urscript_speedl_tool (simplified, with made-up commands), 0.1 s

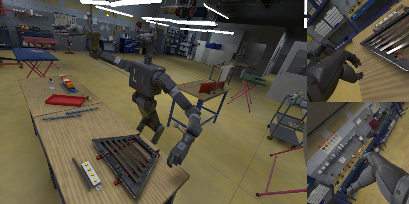R -584 56 1016, -29 11 -95, -96 1 29, 96, tips 15 -12 123, 21 106 124, 4 106 125, -13 107 122, -28 104 102. L 200 622 567, -9 99 -8, 65 12 75, 21, tips 15 -29 125, 23 -65 126, 6 -65 126, -10 -40 66, -21 -39 60. Base. Camera 1587, 7 43 90, 99 -15 0

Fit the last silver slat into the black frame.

right: speedl(in_tool([-0.001, 0.004, -0.004, 0.00, 0.00, 0.00]), a=5)
right: rq_move(0)
right: set_thumb([0.000, 0.000, 0.000])
right: set_index([0.000, 0.000, 0.000])
right: set_middle([0.000, 0.000, 0.000])
right: set_ring([0.000, 0.000, 0.000])
right: set_little([0.000, 0.000, 0.000])
left: speedl(in_tool([0.003, 0.001, -0.003, 0.00, 0.00, 0.00]), a=5)
left: rq_move(197)
left: set_thumb([0.000, 0.000, 0.000])
left: set_index([0.000, 0.000, 0.000])
left: set_middle([0.000, 0.000, 0.000])
left: set_ring([0.000, 0.000, 0.000])
left: set_little([0.000, 0.000, 0.000])
set_base([0.000, 0.000, 0.00])
